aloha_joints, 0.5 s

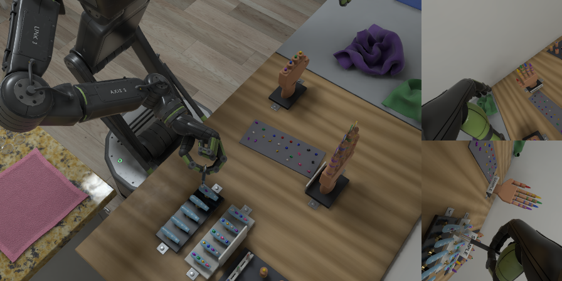R joints 80 51 -122 121 -11 -75 36, 502 -265 912, 63 -66 -41, 69 72 -11, 1, tips 18 39 107, 18 56 110, 4 55 115, -10 43 56, -22 42 51. L joints 103 30 -73 98 70 -97 64, 522 95 1201, 0 0 -100, -100 0 0, 96, tips 15 12 123, 21 -106 124, 4 -106 125, -13 -107 122, -28 -104 102. Torso joints 460. Base. Camera 834 -586 1757, -38 40 -84, 77 64 -4
[1.797, 0.531, -1.275, 1.718, 1.223, -1.692, 1.113, 1.00, 0.015, 0.012, 0.123, 0.021, -0.106, 0.124, 0.004, -0.106, 0.125, -0.013, -0.107, 0.122, -0.028, -0.104, 0.102, 1.397, 0.894, -2.134, 2.109, -0.189, -1.315, 0.634, 0.01, 0.018, 0.039, 0.107, 0.018, 0.056, 0.110, 0.004, 0.055, 0.115, -0.010, 0.043, 0.056, -0.022, 0.042, 0.051, 0.460, 0.000, 0.000, 0.000]

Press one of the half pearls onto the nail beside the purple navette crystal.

[1.797, 0.531, -1.275, 1.718, 1.223, -1.692, 1.113, 1.00, 0.015, 0.012, 0.123, 0.021, -0.106, 0.124, 0.004, -0.106, 0.125, -0.013, -0.107, 0.122, -0.028, -0.104, 0.102, 1.372, 0.881, -2.133, 2.083, -0.208, -1.310, 0.649, 0.01, 0.020, 0.056, 0.094, 0.024, 0.034, 0.093, 0.005, 0.050, 0.112, -0.010, 0.043, 0.056, -0.021, 0.042, 0.051, 0.460, 0.000, 0.000, 0.000]
